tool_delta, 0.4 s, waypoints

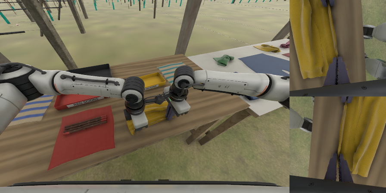R 127 456 257, 0 100 0, -33 0 94, 7. L -32 456 200, 0 100 0, 34 0 -94, 3. Base. Head 0 49. Camera 470, 0 75 66, 100 0 0

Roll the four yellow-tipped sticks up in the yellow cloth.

R500501498500500500498 L500499496500500500497 B500500500 E500500
